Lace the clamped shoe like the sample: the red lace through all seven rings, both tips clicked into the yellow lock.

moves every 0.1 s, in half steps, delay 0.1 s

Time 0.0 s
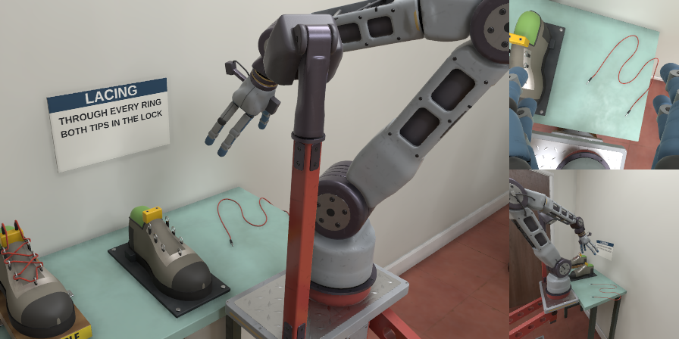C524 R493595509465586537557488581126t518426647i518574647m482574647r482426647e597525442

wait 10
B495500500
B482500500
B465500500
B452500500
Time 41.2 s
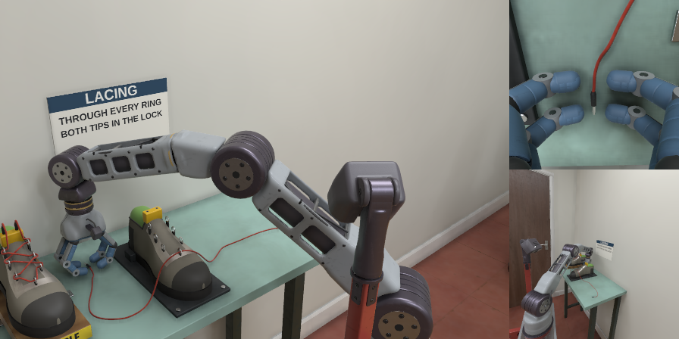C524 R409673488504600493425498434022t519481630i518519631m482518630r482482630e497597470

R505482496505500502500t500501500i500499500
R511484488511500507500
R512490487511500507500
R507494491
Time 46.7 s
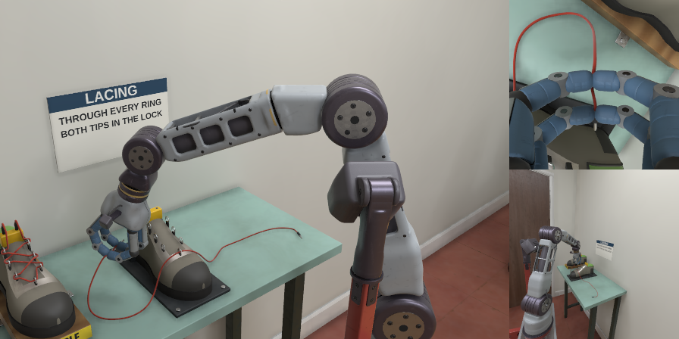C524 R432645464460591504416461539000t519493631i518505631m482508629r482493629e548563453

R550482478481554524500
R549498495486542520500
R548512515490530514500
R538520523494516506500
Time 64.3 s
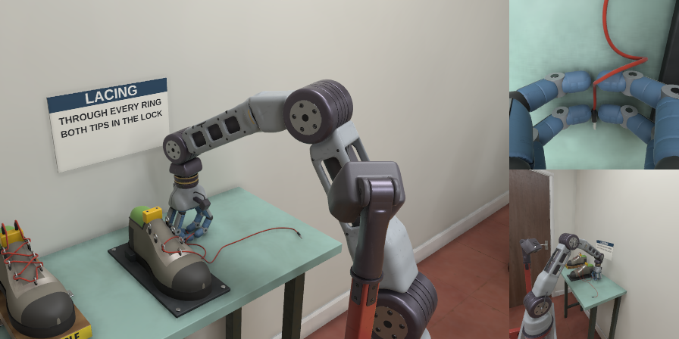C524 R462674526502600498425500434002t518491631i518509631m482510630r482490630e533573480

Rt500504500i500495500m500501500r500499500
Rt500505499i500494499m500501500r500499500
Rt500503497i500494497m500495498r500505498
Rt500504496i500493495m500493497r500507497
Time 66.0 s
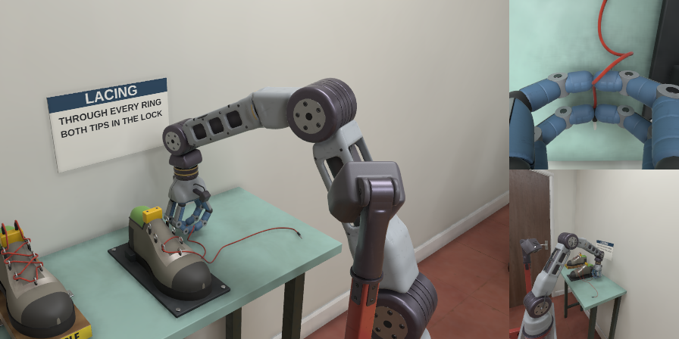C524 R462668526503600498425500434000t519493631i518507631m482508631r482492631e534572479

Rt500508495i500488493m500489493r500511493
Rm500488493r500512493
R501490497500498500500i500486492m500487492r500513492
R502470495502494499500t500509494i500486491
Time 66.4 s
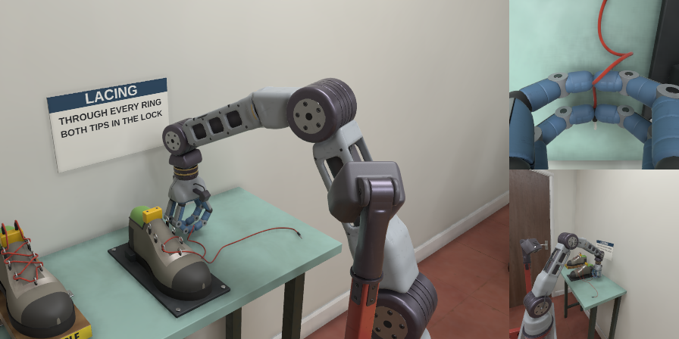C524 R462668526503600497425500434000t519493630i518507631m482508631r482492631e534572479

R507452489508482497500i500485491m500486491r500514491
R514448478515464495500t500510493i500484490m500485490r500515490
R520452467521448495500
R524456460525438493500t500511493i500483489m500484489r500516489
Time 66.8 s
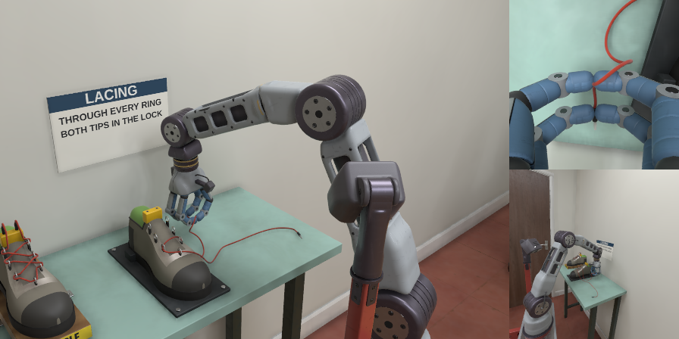C524 R465658522505600508442509419000t519493630i518507630m482508630r482492631e540568472

R525458457526436491500i500482489m500483489r500517489
R527460456525436487500i500482488m500482488r500518488
R528460458526436484500t500512492i500481487m500482487r500518487
R528460458526436482500m500481487r500519487
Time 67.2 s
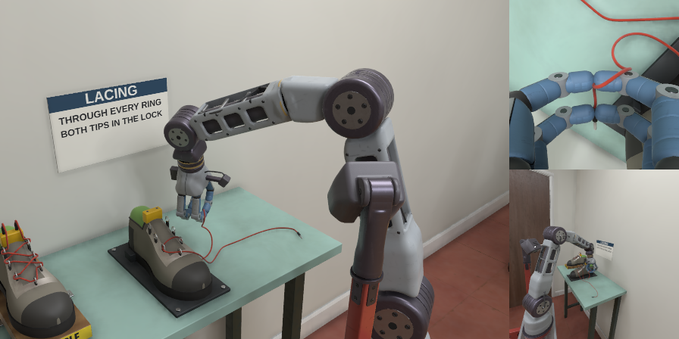C524 R470650514504596528485528405000t519494630i518507630m482508630r482492631e551563461

R525460457526438478500t500513492i500480486m500480486r500520486
R525462457527440475500t499513491r500520485
R521464457527442474500i500479485m500479485r500521485
R514470455525446474500t500513491i500478485r500521484
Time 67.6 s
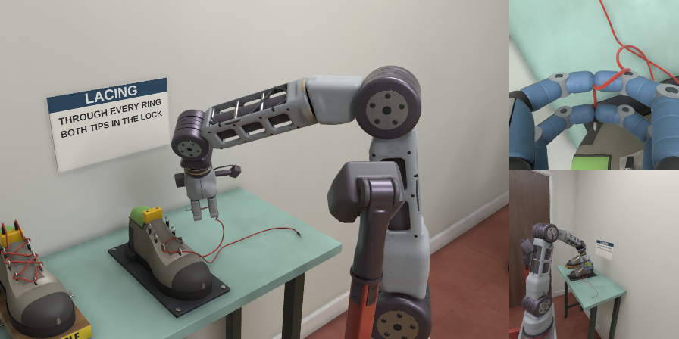C524 R475642506503588547530544416000t518494629i518507630m482508630r482492631e561560454

R501484455522454477500
R485502457516466484500
R471512461509478488500
R469518473504490494500
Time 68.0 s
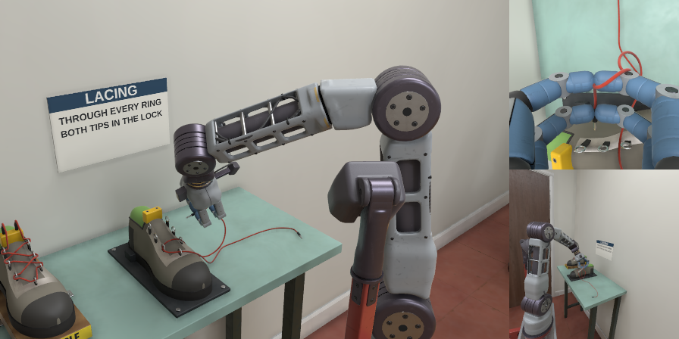C524 R473641498500582558556548433000t519494629i518507630m482508630r482492630e562560452

R477516483
hold
hold
hold
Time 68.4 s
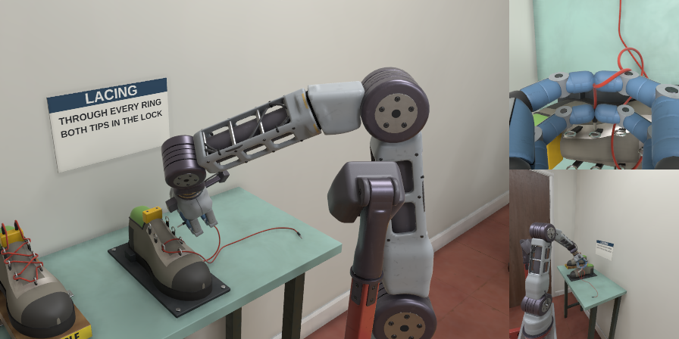C524 R470643495500581559557548434000t519494629i518507630m482508630r482492630e559560452

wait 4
R497500499
R493504498498498501500
R488508496
R485508495
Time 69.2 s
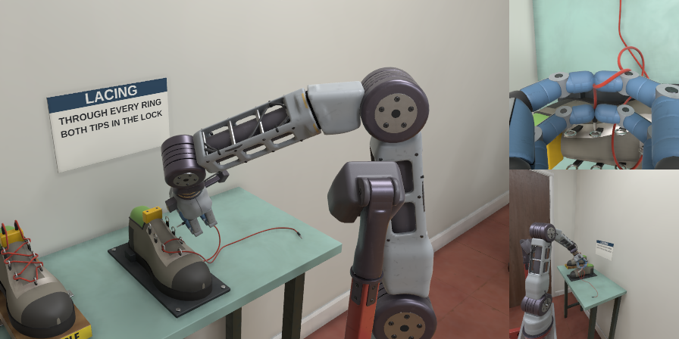C524 R469643495499582558558548434000t519494629i518507630m482508630r482492631e558561452

R485508493
R485506493
R487504494
R492504494
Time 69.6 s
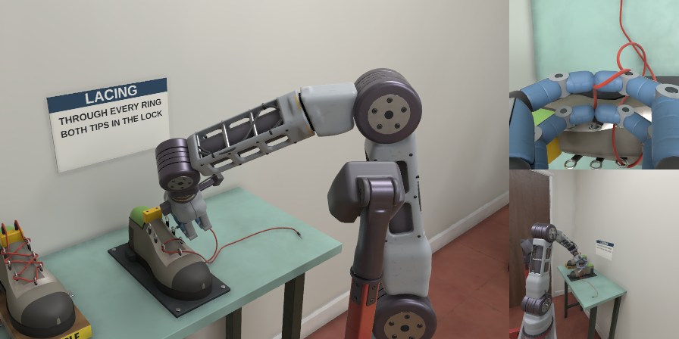C524 R466644494499582558558548434000t519494629i518507630m482508630r482492631e555561452

R497502497
R499500496499498503500
R499496498498498505500
R499496498496496506500
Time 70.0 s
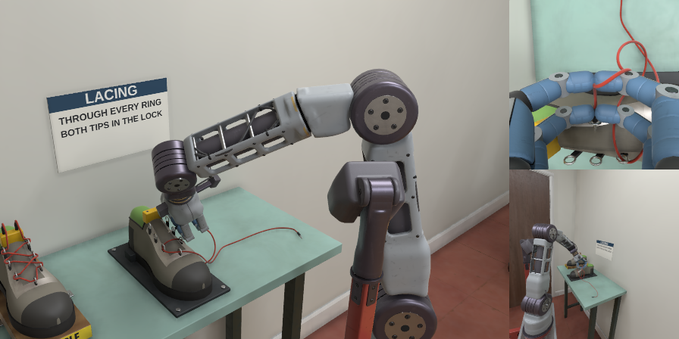C524 R465645493498582557558548434000t519494629i518507630m482508631r482492631e556561452

R500498500494494506500
R501500502489490512500m500478484
R499504503483486519500
R498508501475482526500
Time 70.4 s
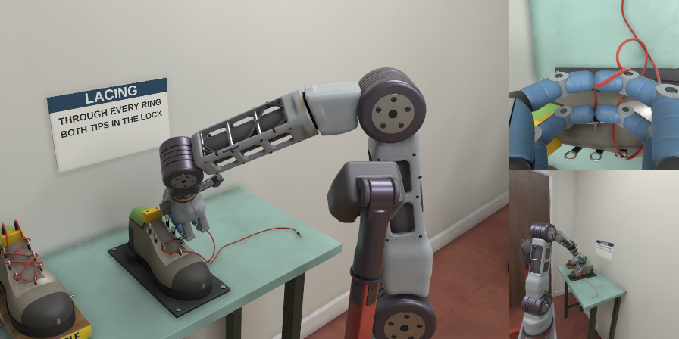C524 R465645493490584553558548434000t519494629i518507630m482508631r482492631e561560452

R496510501473478531500
R496512501473478531500
R496510501476480528500
R496510501481482524500
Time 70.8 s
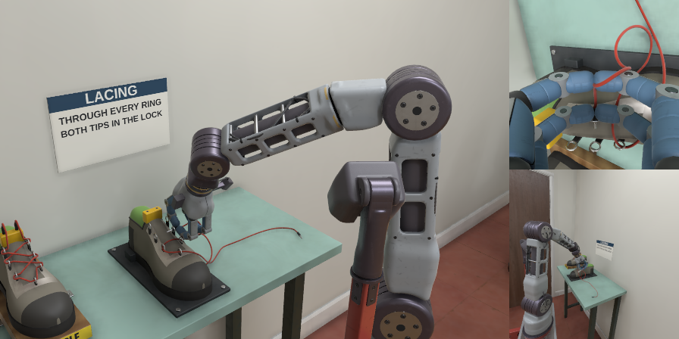C524 R463647493466588534558548434000t519494629i518507630m482508631r482492631e572559452

R496508501485486518500
R497504499491492510500
R497502499
hold
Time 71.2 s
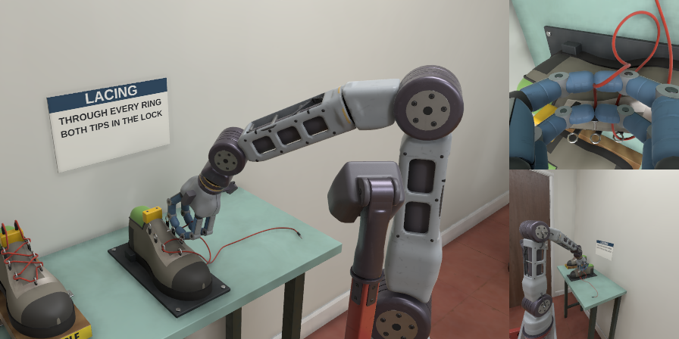C524 R463648493454586523558548434000t519494629i518507630m482508631r482492631e574559451

R499502498500500500500
hold
hold
hold
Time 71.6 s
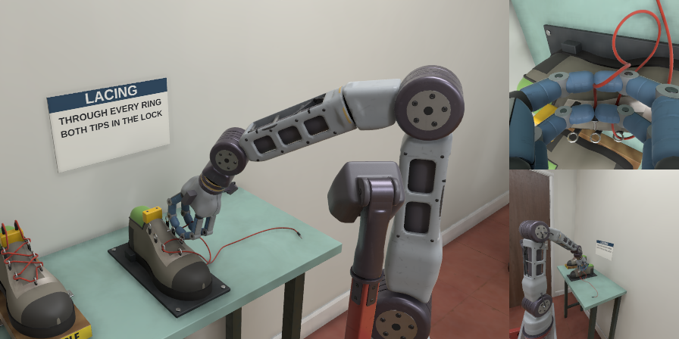C524 R463648494454586523557549434000t519494629i518507630m482508631r482492631e575559451

Rt500512492i500481487m500481485r500519485
Rt500504496i500491493m500490492r500510492
Rt500495500i500503499m500502498r500498498
Rt499492502i500508501m500507500r500493500
Rt499491502i500510502m500508500r500492500
Rt500494501i500507502m500508501r500493501
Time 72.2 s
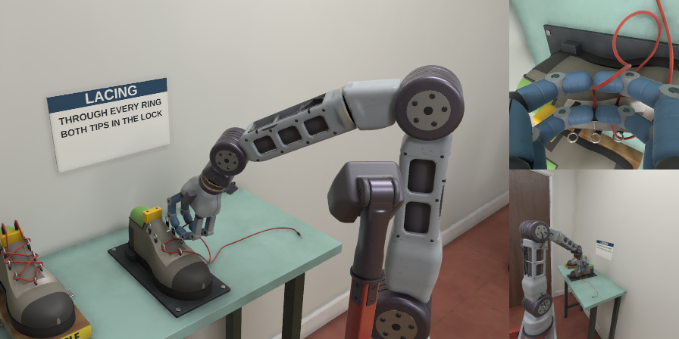C524 R463648494454586523557549434007t518488630i518511629m482510629r482489630e575559451

Rt500498500m500507501r500498500
Rt500501500i500500501m500506502
Rt500501500i500499500r500501500
hold
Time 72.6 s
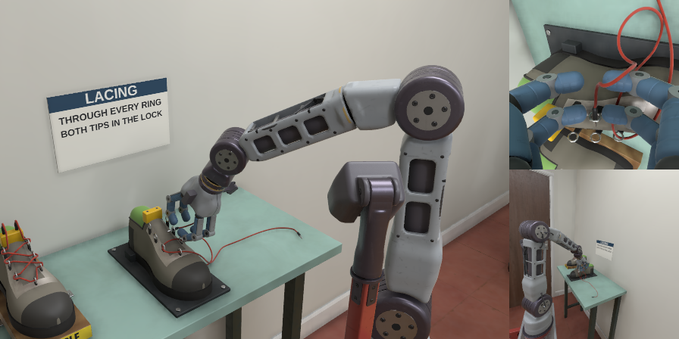C524 R463648494454586523558549434015t518485631i518516631m482516630r482485630e575559451

R501498496m500503502
R502492493
R502486489502502495500m500502502
R497486486507508489500
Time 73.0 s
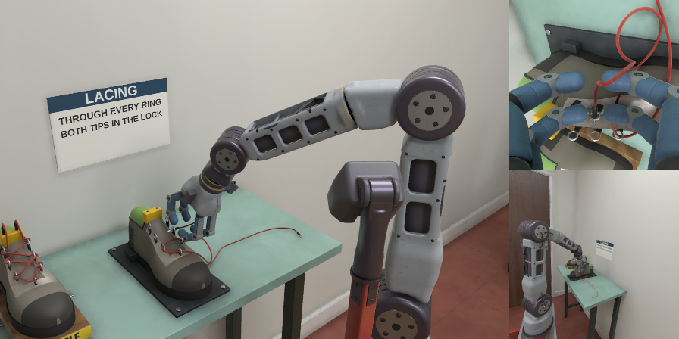C524 R463647493454586523558548434014t518485631i518515631m482518631r482485630e576559451

R492488484514512485500m500499500
R488492483516514479500m500497499
R488492485515514482500
R490496491512512485500
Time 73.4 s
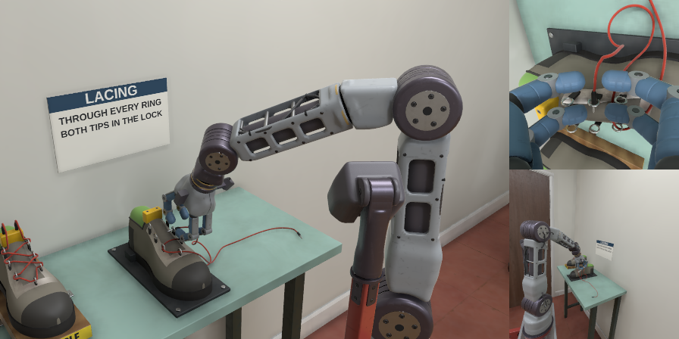C524 R462645490466588534558547434014t518485631i518515631m482517631r482485630e570559452

R495496493507506491500
R497500497
hold
hold
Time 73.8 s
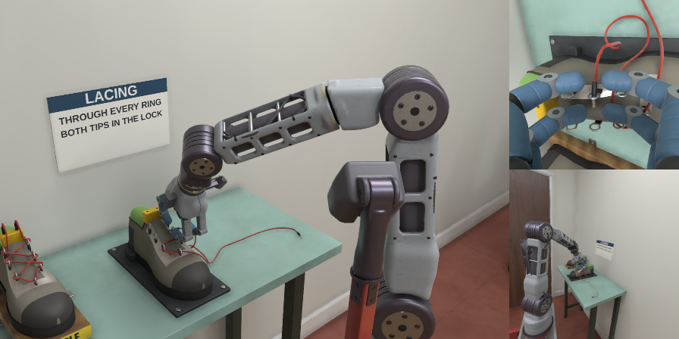C524 R461644489473588539558547433014t518485631i518515631m482516631r482485630e567559452

hold
hold
hold
hold
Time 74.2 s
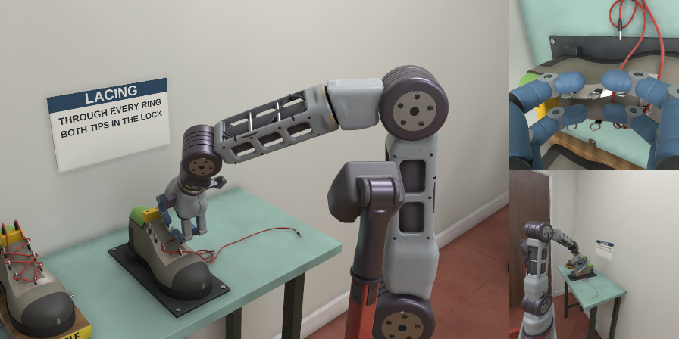C524 R461644489472588539558547433014t518485631i518515631m482516631r482485630e567559452

R499496496499500503500t500496500i500504500m500503499r500496500
R497492492498498505500
R494492489496496508500m500503500
R493496492494494508500
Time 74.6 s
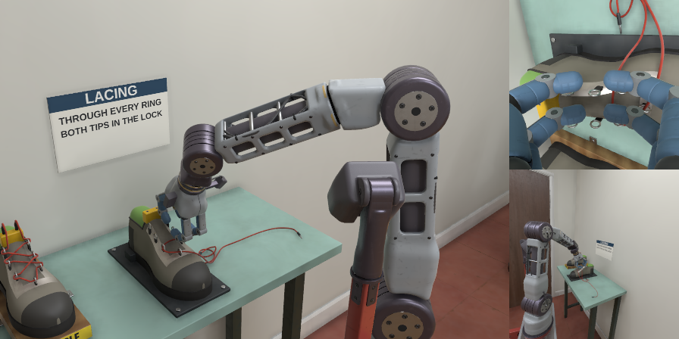C524 R460643488470588537557548433021t518481631i518518631m482518630r482482630e569559452

R496500495
R499500498
hold
hold
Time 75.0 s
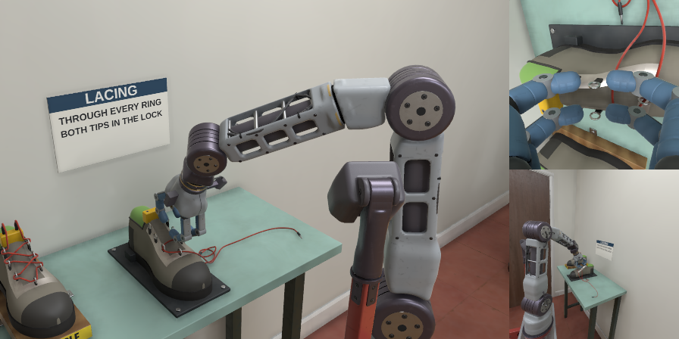C524 R460643487467588535557548434022t518481631i518519631m482519631r482481630e569559452

hold
R519498517491500493500t500503500i500497500m500497500r500503500
R537500538481500483500t500505498i500494497m500494497r500505498
R551516560468498471500t500502500i500499500m500499500r500501500
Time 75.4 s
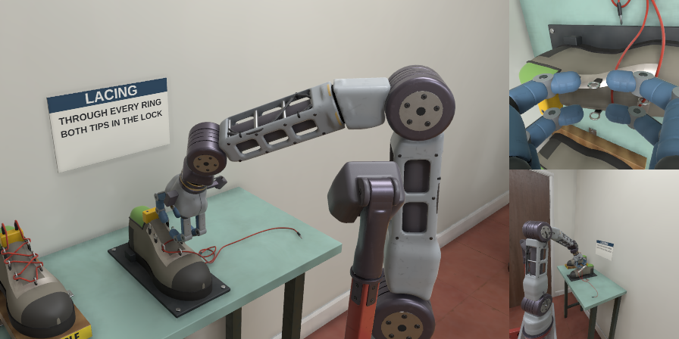C524 R462643489469590531559544432019t518483630i518517631m482517631r482482630e570559452

R551540571459498463500i500498499m500498499r500502499
R542566570459498463500t500505498i500492496m500492496r500508496
R526582556466498470500t500500501i500500501m500500501r500500501
R512584534477498478500
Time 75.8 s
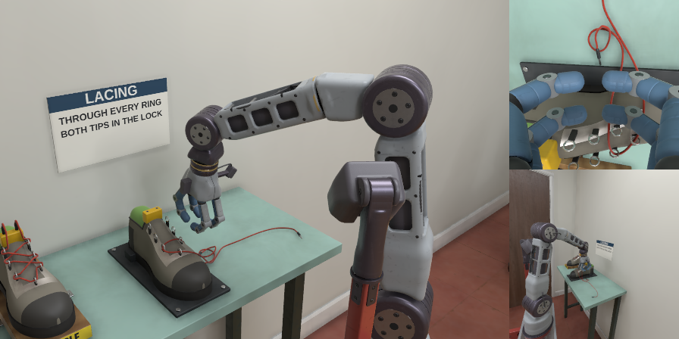C524 R472652501491599506566510426009t518487629i518512628m482512628r482488628e556561461

R503574514490498489500r500496503
R498558501t500499500
R497544497500500500500
R497524497
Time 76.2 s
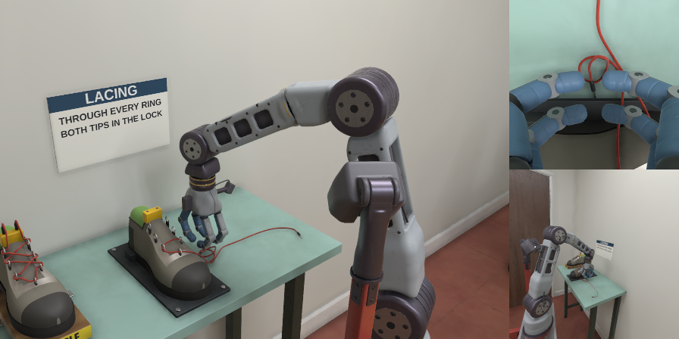C524 R472666504498600498567500426015t518484631i518515631m482515631r482485631e549564465

hold
hold
hold
R499506503509494497500
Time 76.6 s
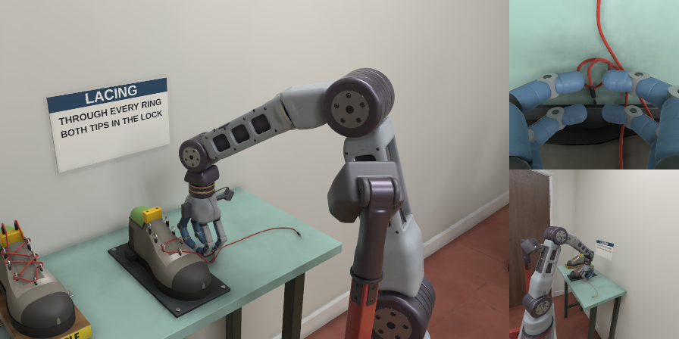C524 R472668504498600498567500426015t518484631i518515631m482515631r482485631e548564465

R499514503517490494500
R499520503521490493500
R501518502518492496500
R501516502512494498500
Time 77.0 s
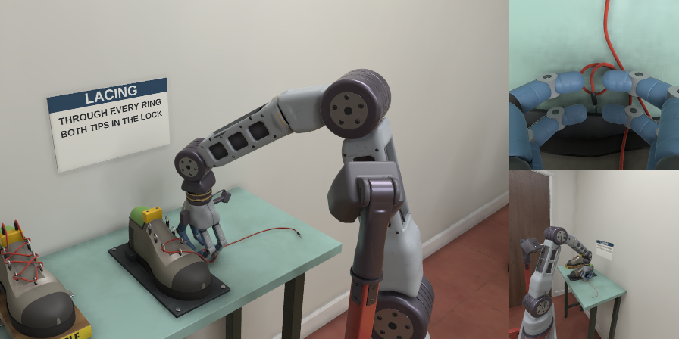C524 R472672505502599510572506431015t518484631i518515631m482515631r482485631e547564464

R500514500
hold
hold
hold
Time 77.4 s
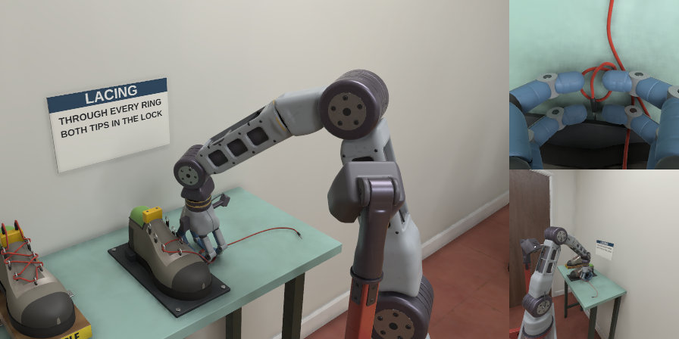C524 R472673505502599513573507432015t518484630i518515631m482515630r482485631e546564464

Rt500504500i500496500m500497500r500504500
Rt500506500i500495500m500495500r500505500
Ri500495500r500505500
Rt500504500i500495500m500495500r500505500
Rt500503500i500495500m500495500r500505500
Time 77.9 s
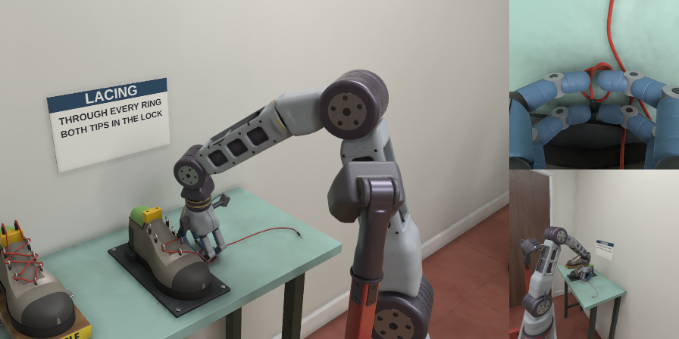C524 R472673505502599513573507432004t518490631i518510631m482510630r482490631e546564464

Rt500503500i500495500m500495500r500505500
Rt500504500i500495500m500501500r500500499
Rt500504500i500495500m500501500r500500499
Rt500505499i500494499
